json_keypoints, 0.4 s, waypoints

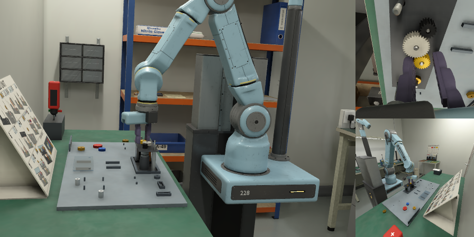R 71 -351 99, 0 1 -100, 34 -94 0, 21. Base. Camera 1244 -527 383, -96 23 -18, 22 97 6
{"arm": {"points": [71.1, -351.8, 218.5, 64.1, -331.8, 98.6, 78.3, -370.5, 98.4]}, "base": [0.0, 0.0, 0.000]}

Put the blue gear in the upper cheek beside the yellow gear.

{"arm": {"points": [69.7, -351.5, 234.0, 62.7, -331.6, 114.1, 76.9, -370.3, 113.9]}, "base": [-0.2, -0.1, 0.000]}
